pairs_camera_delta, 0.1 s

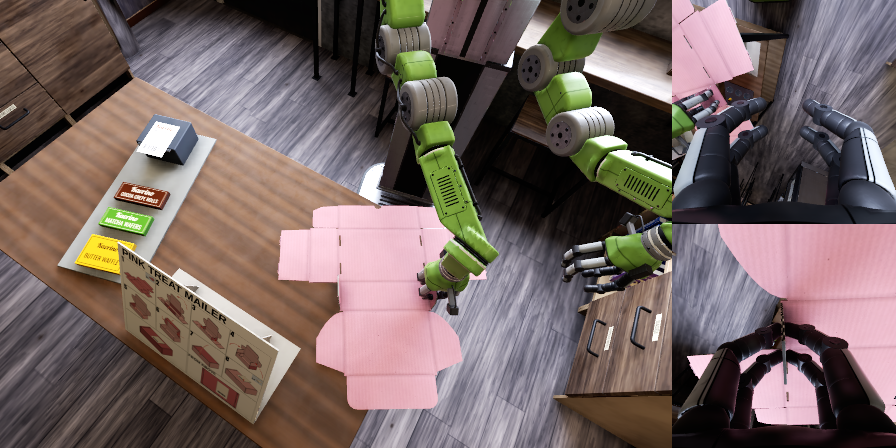R 239 161 868, -3 45 89, -100 -2 -3, 0, tips 18 -7 146, 18 6 146, -18 6 146, -18 -7 146. L 524 111 757, -34 47 82, 90 41 14, 39, tips 18 28 147, 18 -27 147, -18 -27 147, -18 28 147. Base. Camera 880, 3 -46 -89

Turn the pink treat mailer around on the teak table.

R: position x=-41 y=+2 z=-3 rotation rx=-0.7 ry=+5.2 rz=+10.8 thumb thumb_x=+0 thumb_y=+19 thumb_z=-11 index index_x=+0 index_y=-26 index_z=-16 middle middle_x=+0 middle_y=-28 middle_z=-17 ring ring_x=+0 ring_y=+28 ring_z=-17 | L: position x=+0 y=+0 z=+0 grip=+1 thumb thumb_x=+0 thumb_y=+0 thumb_z=+0 index index_x=+0 index_y=+0 index_z=+0 middle middle_x=+0 middle_y=+0 middle_z=+0 ring ring_x=+0 ring_y=+0 ring_z=-1 | base forward=+0 left=+0 turn_left=+0.0
